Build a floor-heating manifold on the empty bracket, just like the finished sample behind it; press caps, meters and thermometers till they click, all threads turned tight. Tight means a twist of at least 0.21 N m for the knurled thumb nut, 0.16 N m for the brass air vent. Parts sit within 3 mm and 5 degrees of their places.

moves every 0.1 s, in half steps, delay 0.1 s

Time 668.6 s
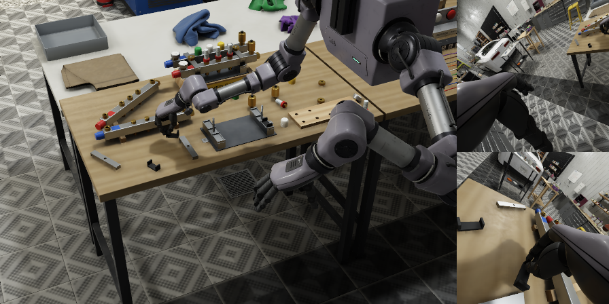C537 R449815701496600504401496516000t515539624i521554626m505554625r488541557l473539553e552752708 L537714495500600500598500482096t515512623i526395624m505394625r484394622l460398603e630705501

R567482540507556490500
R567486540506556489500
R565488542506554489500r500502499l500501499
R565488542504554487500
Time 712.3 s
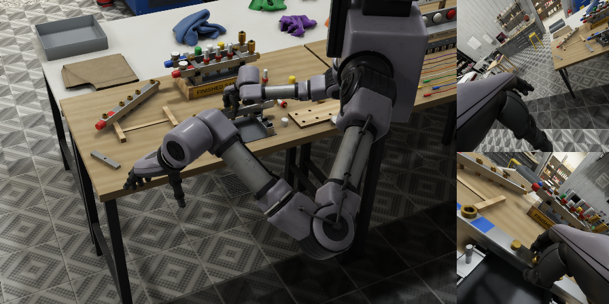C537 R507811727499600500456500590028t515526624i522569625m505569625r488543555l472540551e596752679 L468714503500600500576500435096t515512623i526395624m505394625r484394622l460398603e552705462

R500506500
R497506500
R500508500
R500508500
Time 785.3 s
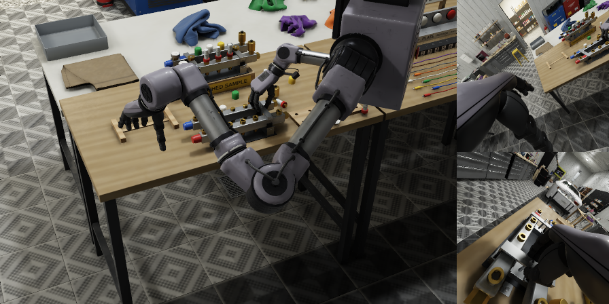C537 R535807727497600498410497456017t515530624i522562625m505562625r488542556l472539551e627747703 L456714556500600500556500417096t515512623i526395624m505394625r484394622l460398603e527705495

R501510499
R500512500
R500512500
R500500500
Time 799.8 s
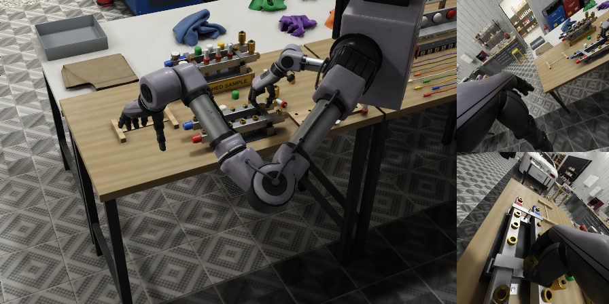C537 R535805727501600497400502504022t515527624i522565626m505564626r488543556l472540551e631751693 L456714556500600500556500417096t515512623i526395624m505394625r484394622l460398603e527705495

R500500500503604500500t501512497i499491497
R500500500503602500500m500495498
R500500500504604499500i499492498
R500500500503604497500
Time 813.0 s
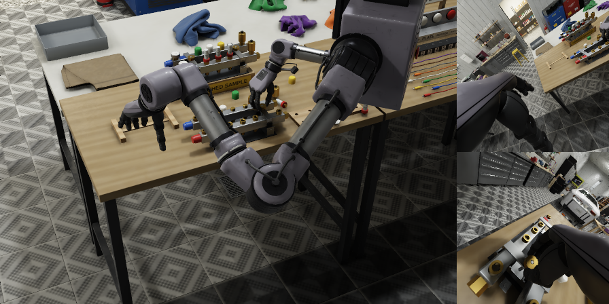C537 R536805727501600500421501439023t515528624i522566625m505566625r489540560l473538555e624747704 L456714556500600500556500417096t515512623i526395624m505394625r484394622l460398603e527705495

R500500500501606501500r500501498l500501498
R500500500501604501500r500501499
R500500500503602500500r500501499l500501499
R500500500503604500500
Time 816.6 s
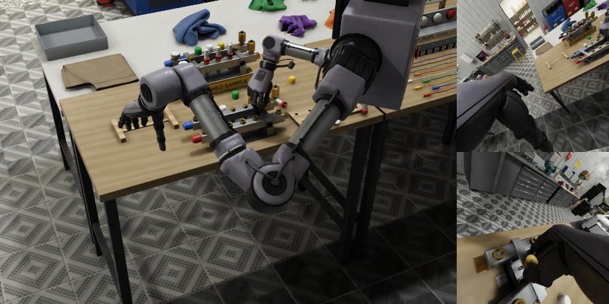C537 R536805727500600501455501411026t515526625i522567626m505567625r489540566l473537559e610746706 L456714556500600500556500417096t515512623i526395624m505394625r484394622l460398603e527705495

Rt501515496i499493498m500496498r500500497l500500498
Rt501514496m500495498
R500498500500506500500t501514497i499492498m500493498r500500497l500500497
R500498500500540500500r500500497
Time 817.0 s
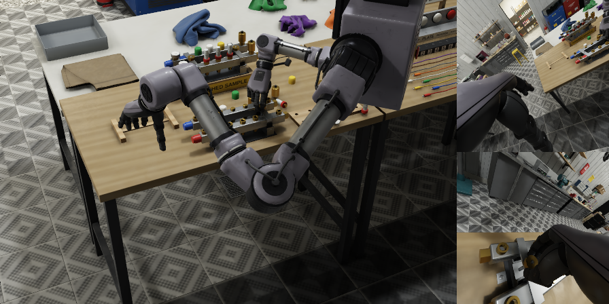C537 R536805727500600500465500406023t515528624i522566626m505566625r489540563l473538558e606746706 L456714556500600500556500417096t515512623i526395624m505394625r484394622l460398603e527705495

R499500499500580500500l500500498
R500500500500600500500t502514496r500500497l500500498
R500500500501604501500t502515496i499492498l500500498
R500500500501602501500t503516495i499491497m500493497r500501497l500501498
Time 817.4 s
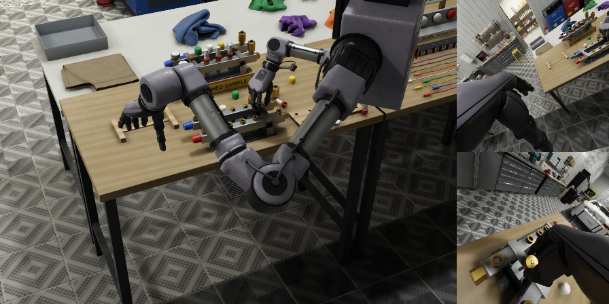C537 R536805727501600500426501433023t514528624i522566626m505565625r489540560l473538555e620747706 L456714556500600500556500417096t515512623i526395624m505394625r484394622l460398603e527705495

R499500499501602501500t502518495i499490497m500492497l500501498
R499500499501606501500t502517495l500501498
R499498499501602501500t502518494m500492497r500501499
R499498501501604501500l500501499
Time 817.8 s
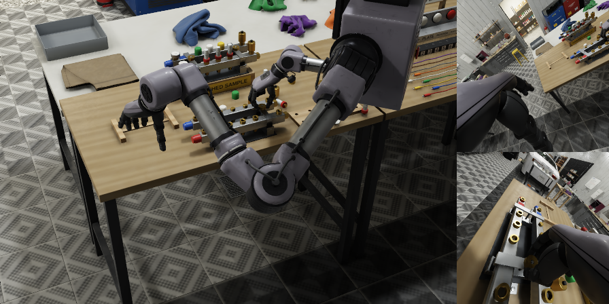C537 R536805727501600499400501501022t515528624i522566625m505565625r488541557l473539552e631751693 L456714556500600500556500417096t515512623i526395624m505394625r484394622l460398603e527705495

R499500501503602500500
R499498501503606500500t502519494r500501499l500501499
R499498501503606500500i499489497m500491497
R499498501503606497500
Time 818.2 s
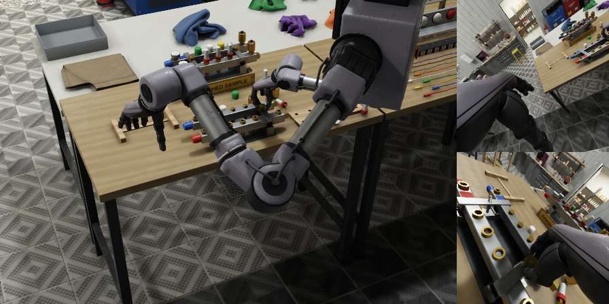C537 R536805727500600498421501561022t515528624i522566625m505565625r488542556l472539551e625757673 L456714556500600500556500417096t515512623i526395624m505394625r484394622l460398603e527705495

R499498501503602497500r500501500
R499498501501604499500
R500498503501604499500
R500498503500604497500
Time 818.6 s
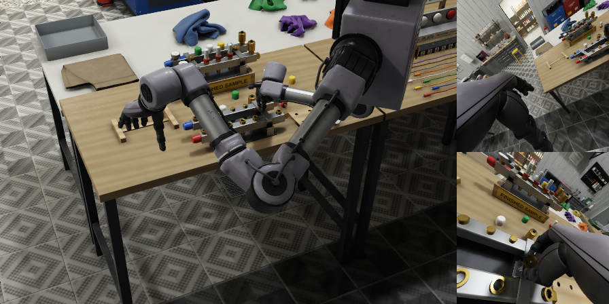C537 R535805727499600499485501599022t515528624i522566625m505565625r488543556l472540551e609758662 L456714556500600500556500417096t515512623i526395624m505394625r484394622l460398603e527705495

R500498503500604497500t502515496i499493498m500494498
R501498501500604497500t501505499i500498499m500498499
R501498501500590497500t501500500i500501500m500501500
R500498500500522497500t500500499
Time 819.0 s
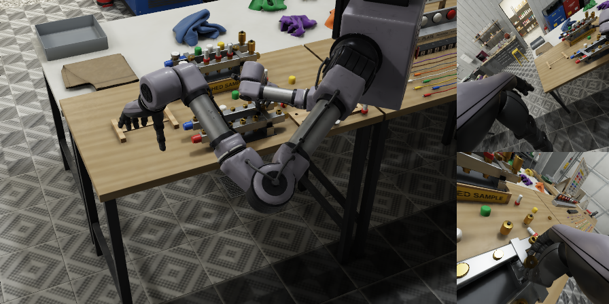C537 R535805727498600500563501577023t515527624i522566625m505565625r488543556l472540551e591755667 L456714556500600500556500417096t515512623i526395624m505394625r484394622l460398603e527705495

R500498500500444497500t500500499i500501500m500501500
R503502497500406497500i500502500
R501500499500396500500t500498500i500503500m500503500
R501500499500396500500t500494501i501506500m500506500r500499503l500499502
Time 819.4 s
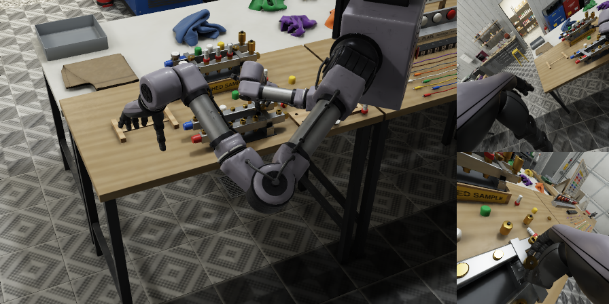C537 R535805727499600500556501583026t515526624i522567625m505567625r488543556l472540551e595756665 L456714556500600500556500417096t515512623i526395624m505394625r484394622l460398603e527705495

R501500499500396500500r500498506l501498505
R500500500501394501500t500497500i500503500r500497507l501498506
R500498500501396501500r500498506l500499505
R503498500500396500500r500499504l500500504
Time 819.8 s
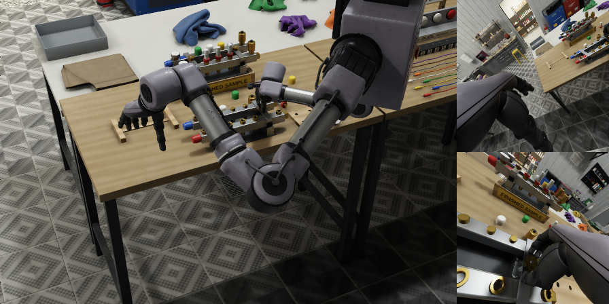C537 R535805727500600499475501597038t515520625i523573625m505573625r489541561l473538555e613758663 L456714556500600500556500417096t515512623i526395624m505394625r484394622l460398603e527705495

R501500499499396501500
R500500500499394501500
R501500501499396501500r500500501
R500498500499396501500
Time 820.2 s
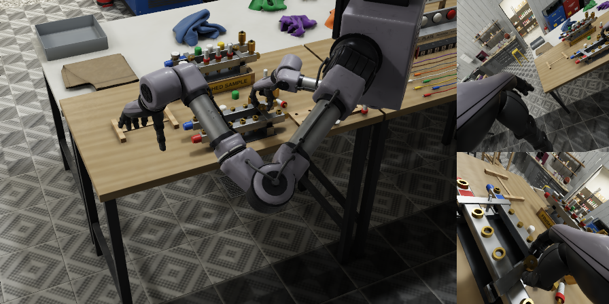C537 R536805727501600500416501554037t515521624i523573625m505573625r489540565l473538559e627756676 L456714556500600500556500417096t515512623i526395624m505394625r484394622l460398603e527705495

R501498501499394501500
R501498501497396500500
R500498503497398500500t500501500i500498500m500498500
R500500500497396500500t500504500i500495500m500495500
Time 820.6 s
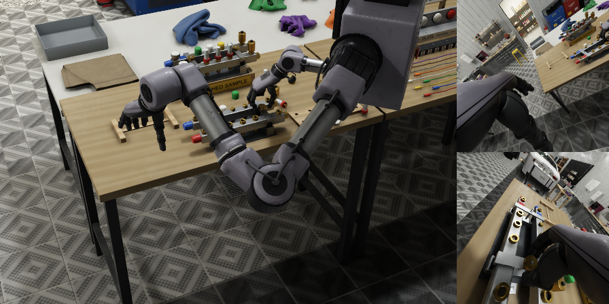C537 R536805727501600501402501482037t515521624i523573625m505573625r489540566l473538559e630750697 L456714556500600500556500417096t515512623i526395624m505394625r484394622l460398603e527705495

R500498500497396500500t500508500m500495500
R499498501496396499500t500504500i500495500m500495500
R499498501496400499500t500503500i500495500m500495500
R499496499497436500500t500503500m500499500
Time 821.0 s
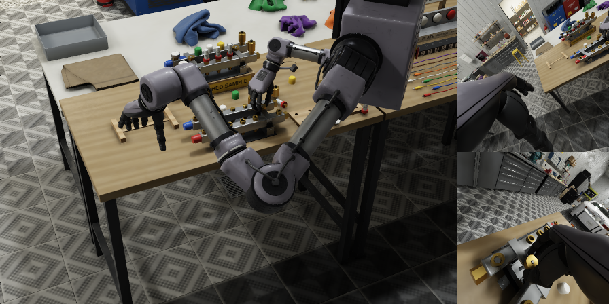C537 R536805727500600501433501426027t515526624i522568625m505568625r489540566l473538559e615747706 L456714556500600500556500417096t515512623i526395624m505394625r484394622l460398603e527705495

R501498499499474499500i500498499m500499499
Rt501511497i500496498m500496498r500500498l500500498
Rt502518495i499492498m500492497r500500497
R500500500500508500500t503519494i499491498m500491497r500500497l500500497
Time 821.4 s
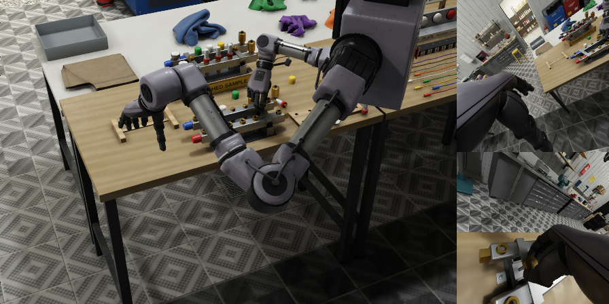C537 R536805727500600500466500406025t514527624i522566625m505566625r489540566l473538559e606746706 L456714556500600500556500417096t515512623i526395624m505394625r484394622l460398603e527705495

R500500500500542500500i499490498m500490497r500500497
R500500500500580500500t503519494r500500497l500500498
R501500499500600500500i499489497r500500497l500500498
R501500499500604500500r500500497l500500498
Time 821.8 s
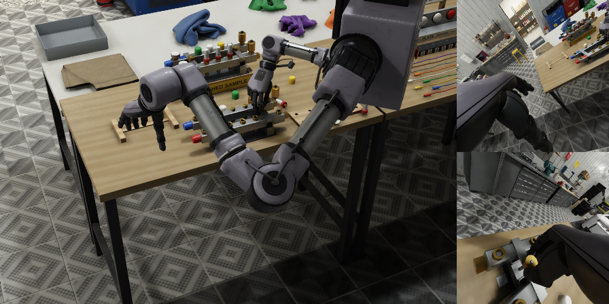C537 R536805727501600500440501420022t515528624i522566625m505565625r489540561l473538556e615746706 L456714556500600500556500417096t515512623i526395624m505394625r484394622l460398603e527705495

R499500499500604500500
R499500499501604501500r500501497l500501498
R499500499501606501500
R499500499501606501500
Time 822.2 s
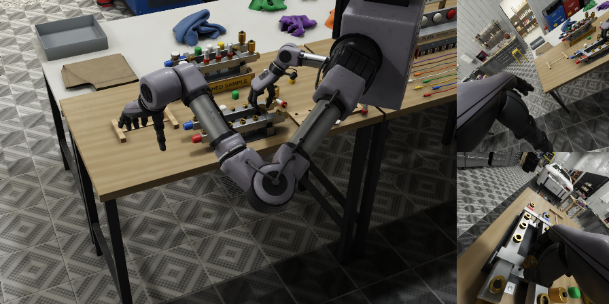C537 R536805727501600499402501482022t515528624i522566625m505565625r489540558l473538553e630749698 L456714556500600500556500417096t515512623i526395624m505394625r484394622l460398603e527705495

R500500500501604501500i499490497r500501499l500501499
R500500500503604500500
R500500500503602500500
R499500499501604499500
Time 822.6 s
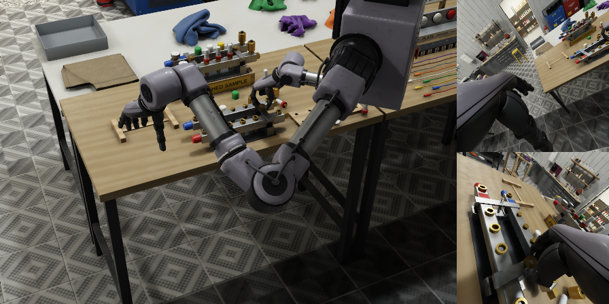C537 R536805727500600498416501554022t515528624i522566625m505565625r488542556l472539552e628756677 L456714556500600500556500417096t515512623i526395624m505394625r484394622l460398603e527705495

R499500501503606497500
R499500501503604497500
R499498501501602499500
R499498501501606499500
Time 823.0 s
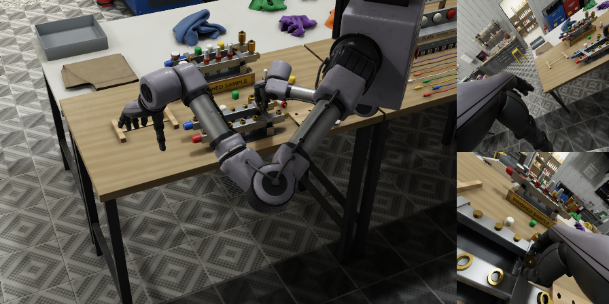C537 R535805727499600499466501594022t515528624i522566625m505564625r488542556l472539552e614758663 L456714556500600500556500417096t515512623i526395624m505394625r484394622l460398603e527705495

R499498501500604497500
R499498501500604497500t502515496i499493498m500494498r500501500l500501499
R499498501500604497500t501505499i500498499m500498499
R500498500500592497500t500499500i500501500m500501500r500499500l500499500
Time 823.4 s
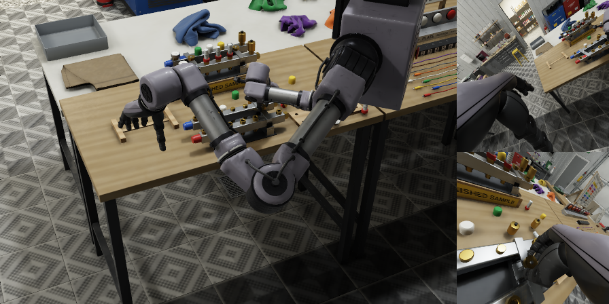C537 R535805727498600500548501588023t515527624i522565625m505564625r488542556l472540551e595756665 L456714556500600500556500417096t515512623i526395624m505394625r484394622l460398603e527705495

R500498500500520497500r500499500l500499501
R500498500499444499500i500501500
R503502497499406499500t500499500m500500499
R501500499500396500500t500497500i500503500m500502500
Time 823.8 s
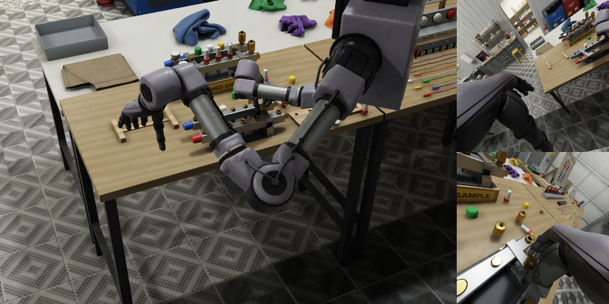C537 R535805727499600500563501577026t515526624i522567625m505566625r488542556l472539552e590755667 L456714556500600500556500417096t515512623i526395624m505394625r484394622l460398603e527705495

R500500500500396500500t500494500i500505500m500507500r500499503l500499502
R501500499501396501500t500496500r500499505l500499504
R501500499501398501500i500503500m500504500r500499507l500499505
R501500499501396501500r500499506l500499505
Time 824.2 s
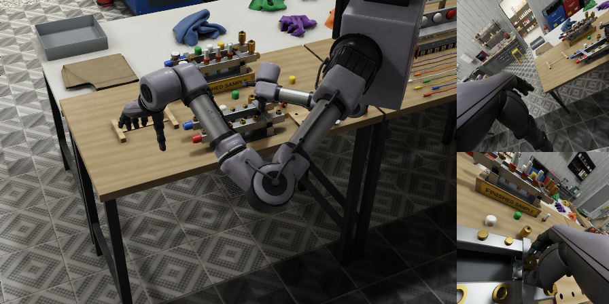C537 R535805727500600499493501600036t515521624i523571625m505572625r488541559l473538554e608758663 L456714556500600500556500417096t515512623i526395624m505394625r484394622l460398603e527705495

R501500501500394500500r500500504
R501498501499396501500r500500502
R500498500499396501500r500500501l500500501
R500500500499396501500r500500501
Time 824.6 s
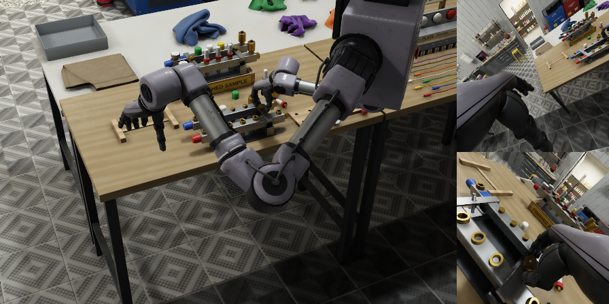C537 R536805727501600500427501569038t515520624i523573625m505573625r489540565l473538559e625757672 L456714556500600500556500417096t515512623i526395624m505394625r484394622l460398603e527705495

R500500500499396501500
R500498500499394501500
R501498501497396500500
R500498503497396500500t500502500i500499500m500498500
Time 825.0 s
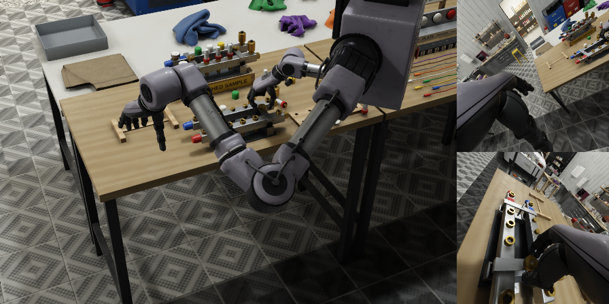C537 R536805727501600501400501501038t515520624i523573625m505573625r489540566l473538559e631751692 L456714556500600500556500417096t515512623i526395624m505394625r484394622l460398603e527705495

R500498503497396500500t500505500i500495500m500495500
R500498500497394500500
R500498500496396499500t500504500i500495500m500495500
R499498499496404499500t500504500i500495500m500495500
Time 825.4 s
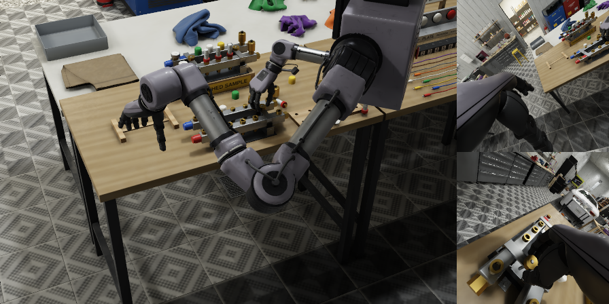C537 R536805727500600502427501432030t515524624i522569625m505569625r489540566l473538559e620747705 L456714556500600500556500417096t515512623i526395624m505394625r484394622l460398603e527705495

R499498499496436499500m500499500
R500498500499474499500t501500500i500499500m500499500
Rt501508498i500497499m500497499r500500499l500500499
Rt501515496i499493498m500493497r500500497l500500497
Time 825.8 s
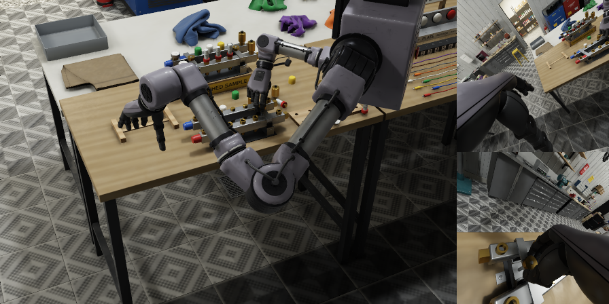C537 R536805727500600500465500406026t515525625i522566626m505566625r489540566l473538559e606746706 L456714556500600500556500417096t515512623i526395624m505394625r484394622l460398603e527705495

R500500500499506499500t502523493i499489497m500489496
R500500500500542500500t503529489i499485495m500486494r500500497l500500498
R500500500500580500500t504529489r500500497l500500498
R501500499500600500500t503527490m500487495l500500498
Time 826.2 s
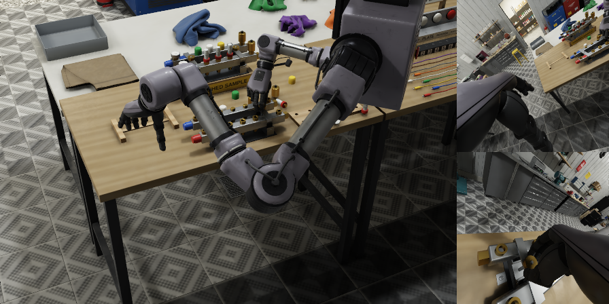C537 R536805727500600500454500411022t515528624i522565625m505565625r489540563l473538556e610746706 L456714556500600500556500417096t515512623i526395624m505394625r484394622l460398603e527705495

R500498500500604500500r500500497l500500498
R500498500501604501500t503526491l500501498
R499500499501602501500t504523492i499487496m500488495r500501497l500501498
R499500499501604501500t503521494i499488497m500489496l500501498
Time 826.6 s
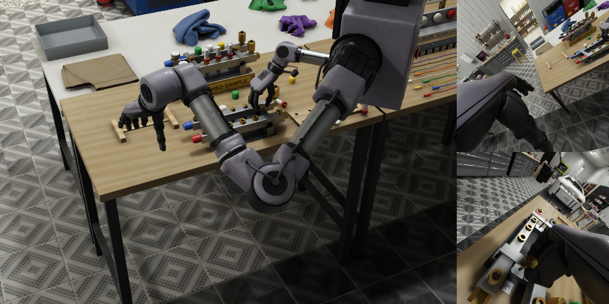C537 R536805727501600499407501464022t514528624i522565625m505565625r489540559l473538554e628748701 L456714556500600500556500417096t515512623i526395624m505394625r484394622l460398603e527705495

R500498500501604501500t503519494i499489497m500491496r500501498l500501498
R500498500501602501500t503517495i499490497m500492497r500501499
R500500500503602500500t502516495i499491497r500501499l500501499
R499500501501606499500t502515496m500492497r500501499
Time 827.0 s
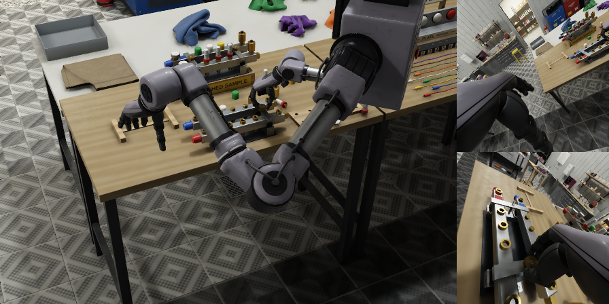C537 R536805727500600498407500537023t515528624i522566625m505565625r488542557l472539551e630754683 L456714556500600500556500417096t515512623i526395624m505394625r484394622l460398603e527705495

R499500501501606499500t502516495i499490497r500501499
R499498501503606497500t502520494i499489497m500491496
R500498500503602497500t502521494i499489497m500490497
R499498501501604499500t502523493i499488497
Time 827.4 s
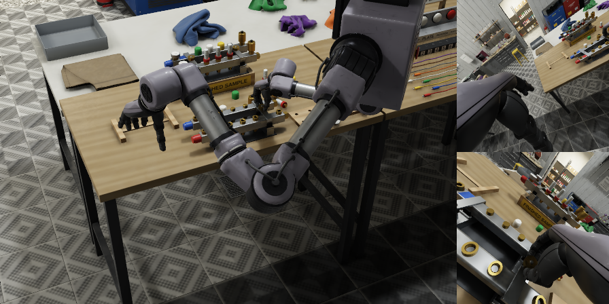C537 R535805727499600498458501591023t515527624i522566625m505565625r488543556l472540551e618758666 L456714556500600500556500417096t515512623i526395624m505394625r484394622l460398603e527705495

R499498501501604499500m500490496
R499498501500606497500t503522493
R500498500500606497500t502516495i499492497m500493497
R500498500500604497500t501505499i500497499m500498499
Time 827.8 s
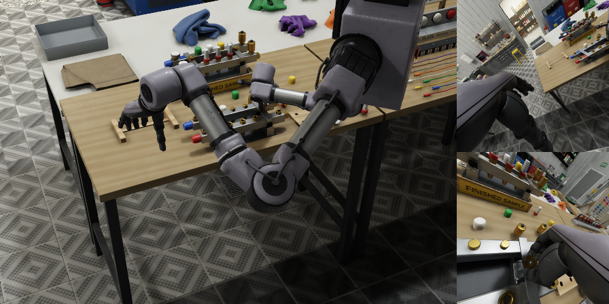C537 R535805727498600499531501595022t514527624i522565625m505564625r488543556l472540551e600757663 L456714556500600500556500417096t515512623i526395624m505394625r484394622l460398603e527705495

R500498500500590497500t500499500i500501500m500500501
R500498500500518497500m500501500
R500500500500438497500t501500500i500501500
R504502496500396497500t500499500i500501500m500500499
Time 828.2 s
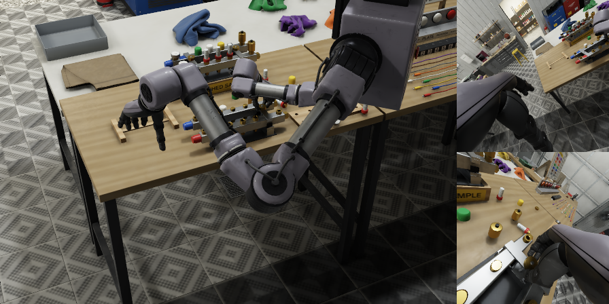C537 R535805728499600501573501568026t514526624i522566625m505567626r488543555l472540551e588754669 L456714556500600500556500417096t515512623i526395624m505394625r484394622l460398603e527705495

R501500499500388500500t500497500i500503500m500502500
R500500500500386500500t500494500i501506500m500507500r500499503l500499502
R501500499500388500500m500506500r500499505l500499504
R501498499501386501500t501498500r500499505l500499504
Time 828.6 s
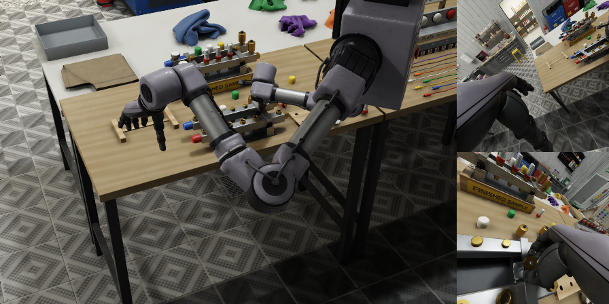C537 R535805727500600499505501600032t514522624i522569625m505569625r488543556l472540551e605758663 L456714556500600500556500417096t515512623i526395624m505394625r484394622l460398603e527705495

R501498499501386501500r500499506l500499505
R501500499501388501500r500499505l500499504
R500500500499388501500r500499504l500499503
R501498501499388501500
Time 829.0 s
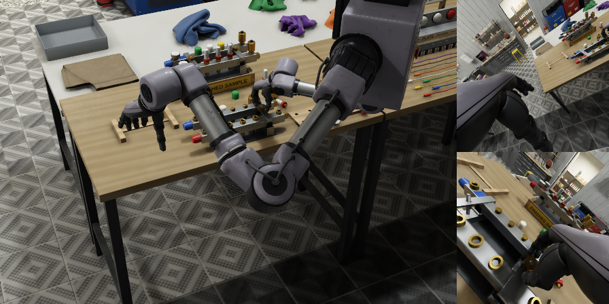C537 R535805727501600500431500572038t515520624i523573625m505573625r489541564l473538558e624757670 L456714556500600500556500417096t515512623i526395624m505394625r484394622l460398603e527705495

R501496501499386501500l500500501
R501500499497388500500
R500498500497386500500t500502500i500498500m500498500
R500498503497386500500t500505500i499495500m500494500
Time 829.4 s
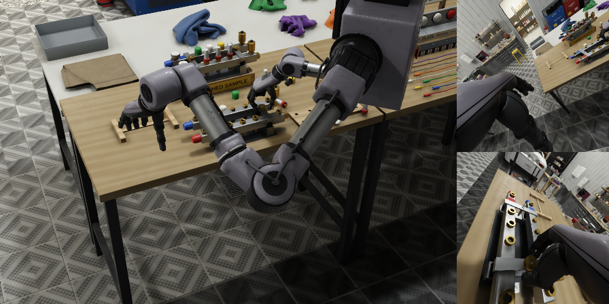C537 R536805727501600501400501509038t515520624i523573625m505573625r489540566l473538559e631751692 L456714556500600500556500417096t515512623i526395624m505394625r484394622l460398603e527705495

R500498503497386500500t500509500i499492500m500491500
R499498501496386501500t500510500i499493500
R500496500496396501500t500504500i500497500m500500499
R500496500497430500500t500507498i500495499m500496498
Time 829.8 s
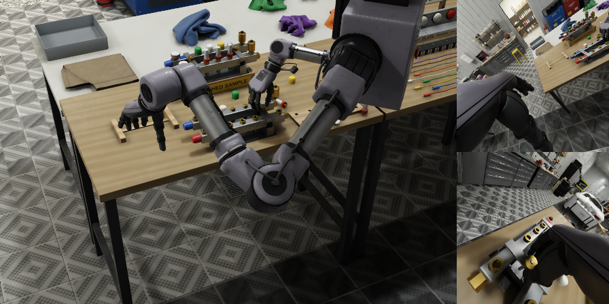C537 R536806727501600501431501427025t515527625i522567626m505566626r489540566l473538559e618747706 L456714556500600500556500417096t515512623i526395624m505394625r484394622l460398603e527705495

R500498500499472499500t501522492i499488496m500488495r500500498l500500498
Rt503535485i498481493m500482493r500500497
Rt504538482i498480492m500481491r500500497l500500497
R499498499500506500500t504538482i498479492m500480491r500500497
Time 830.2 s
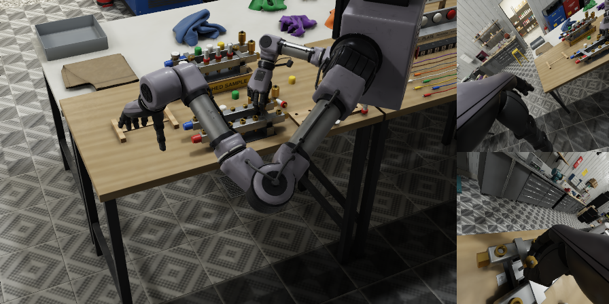C537 R536805727500600500457500410021t515529624i522565625m505565625r489540564l473538558e609746707 L456714556500600500556500417096t515512623i526395624m505394625r484394622l460398603e527705495

R499500499500538500500r500500497l500500498
R499500499500574500500l500500498
R500500500500592500500i498480493m500481492r500501497l500500498
R499500499500594500500
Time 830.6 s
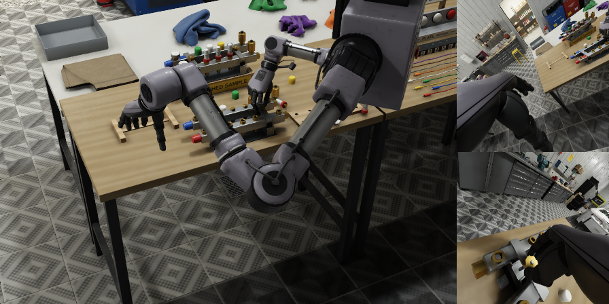C537 R536805727501600500434501425021t514529624i522564625m505565625r489540560l473538555e617747706 L456714556500600500556500417096t515512623i526395624m505394625r484394622l460398603e527705495

R497500500501596501500t507536483i498481493m500481492r500501497l500501498
R497500500501596501500t507535484i499482493m500482492r500501498l500501498
R499500501501596501500t508534485i499483494r500501498l500501498
R499500501501594501500t508533486i499484494m500483493r500501499
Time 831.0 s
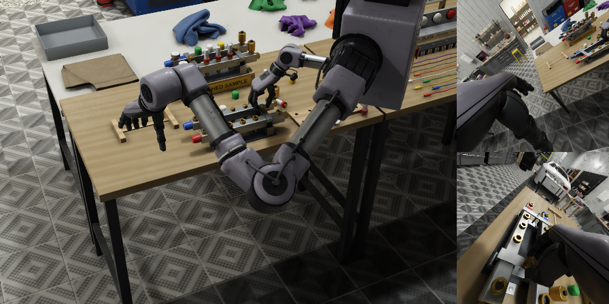C537 R536805727501600499401501484021t512529624i522564625m505565625r488542557l473539553e631750697 L457714556500600500556500417096t515512623i526395624m505394625r484394622l460398603e527705495

R499498501501578501500l500501499
R500498503500556500500
R499498504501536499500t511532487i499485495l500501499
R499498504501522499500
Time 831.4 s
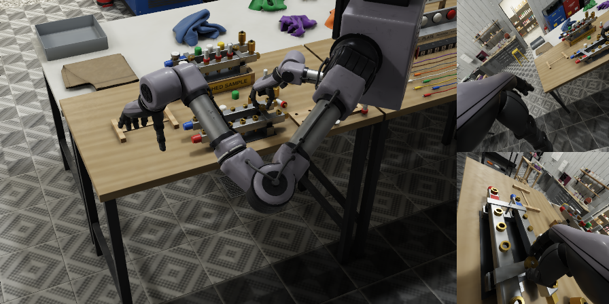C537 R535805726499600499406500534021t510529624i522564625m505566625r488543556l472539551e631755682 L456714556500600500556500417096t515512623i526395624m505394625r484394622l460398603e527705495

R501498504501516499500
R501500504501516499500t512532487
R500500503500498500500
Rt513532487
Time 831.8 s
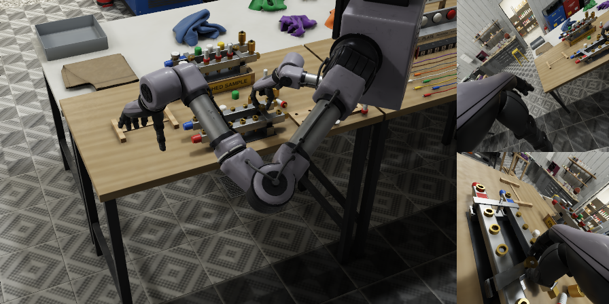C537 R535805727499600499413500550021t511529624i522564625m505565625r488543556l472540551e629756678 L456714556500600500556500417096t515512623i526395624m505394625r484394622l460398603e527705495

hold
hold
hold
R500500500t509527490i499487496m500486494
